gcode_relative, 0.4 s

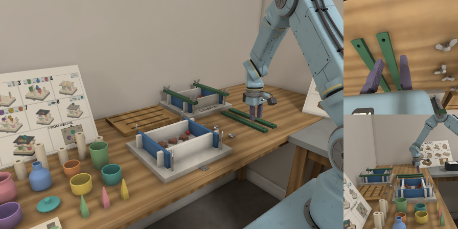R 501 -254 862, -10 0 -99, -4 100 0, 36. Camera -42 525 1251, 75 -53 -39, -58 -82 -1

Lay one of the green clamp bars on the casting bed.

G91 G1 X0.2 Y-18.0 Z-9.1 A0.0 B-4.6 C-2.7 S35.8
